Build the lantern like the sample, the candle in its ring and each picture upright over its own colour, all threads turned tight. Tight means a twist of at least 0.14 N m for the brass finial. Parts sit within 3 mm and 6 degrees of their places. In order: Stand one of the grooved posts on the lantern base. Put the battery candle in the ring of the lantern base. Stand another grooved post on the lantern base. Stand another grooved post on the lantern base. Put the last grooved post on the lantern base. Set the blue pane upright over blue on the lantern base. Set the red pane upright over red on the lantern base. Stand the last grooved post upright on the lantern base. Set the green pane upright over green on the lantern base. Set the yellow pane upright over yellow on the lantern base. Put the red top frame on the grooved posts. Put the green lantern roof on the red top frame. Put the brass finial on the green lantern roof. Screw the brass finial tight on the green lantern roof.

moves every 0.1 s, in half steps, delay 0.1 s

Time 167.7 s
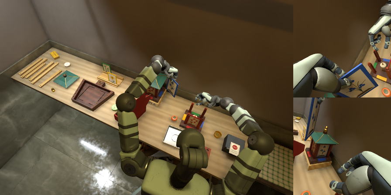C552 R593723412452587511492483598011t513523604i512556605m505537562r492534556e620664312 L552694431513598483418502443000t512467604i514454605m506464559r492466553e486661369

B500506429
B500506430
B500505433
B500504439
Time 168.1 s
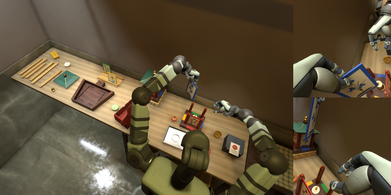C552 R615723398455587520511483598011t513523604i512556605m505537562r492534556e622664298 L579694425510598481409502459000t512467604i514454605m506464559r492466553e499661376

B500504447
B499504458
B499502471
B500501486
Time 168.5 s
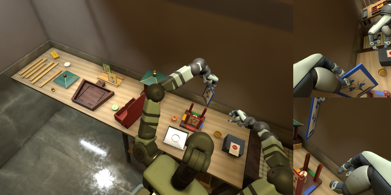C552 R633723383459587527527483595011t513523604i512556605m505537562r492534556e622664283 L601694415506598480403501475000t512467604i514454605m506464559r492466553e514661380

hold
hold
hold
hold
